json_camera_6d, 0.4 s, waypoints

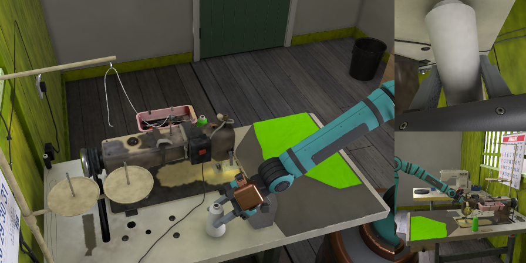R 52 256 1224, -78 58 22, 27 64 -72, 48. Camera 1077, -1 -75 -66
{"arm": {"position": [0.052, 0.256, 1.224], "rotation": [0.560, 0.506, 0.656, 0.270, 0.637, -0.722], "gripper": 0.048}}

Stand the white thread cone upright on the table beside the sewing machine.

{"arm": {"position": [0.052, 0.256, 1.224], "rotation": [0.566, 0.506, 0.651, 0.268, 0.634, -0.726], "gripper": 0.073}}
